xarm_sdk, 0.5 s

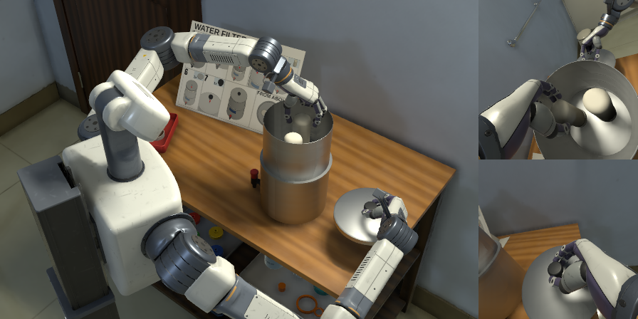R 637 -165 133, -9 76 -64, 99 12 0, 26, tips 15 26 124, 23 68 125, 6 66 125, -10 43 56, -22 41 51. L 584 91 282, 1 0 -100, -78 63 0, 55, tips 15 -12 124, 24 -81 125, 6 -82 125, -10 -40 63, -21 -39 58. Camera -209 -939 1370, 36 63 -69, 86 -51 -2
right.set_servo_cartesian([637.2, -164.8, 133.4, -179.9, -49.9, 96.8])
right.set_gripper_position(235)
right.move_thumb(14.8, 25.7, 124.4)
right.move_index(23.3, 68.0, 125.2)
right.move_middle(5.7, 66.3, 125.3)
right.move_ring(-10.0, 43.1, 55.8)
right.move_little(-21.9, 41.5, 50.5)
left.set_servo_cartesian([584.3, 91.4, 281.8, -179.7, 0.2, -128.7])
left.set_gripper_position(484)
left.move_thumb(15.4, -11.7, 124.4)
left.move_index(23.9, -81.3, 125.4)
left.move_middle(5.7, -81.6, 125.4)
left.move_ring(-9.6, -40.4, 62.6)
left.move_little(-21.5, -39.5, 57.7)

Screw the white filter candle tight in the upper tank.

right.set_servo_cartesian([637.2, -164.5, 134.2, -179.9, -49.9, 96.8])
right.set_gripper_position(104)
right.move_thumb(19.2, 48.7, 117.4)
right.move_index(22.1, 54.0, 121.2)
right.move_middle(6.4, 59.0, 122.7)
right.move_ring(-10.3, 42.4, 56.1)
right.move_little(-21.6, 41.5, 50.4)
left.set_servo_cartesian([583.5, 91.8, 282.4, -179.9, 0.3, -129.5])
left.set_gripper_position(281)
left.move_thumb(15.4, -24.2, 124.4)
left.move_index(23.9, -68.9, 125.4)
left.move_middle(6.7, -69.0, 125.4)
left.move_ring(-9.6, -40.4, 66.0)
left.move_little(-20.6, -38.8, 59.4)
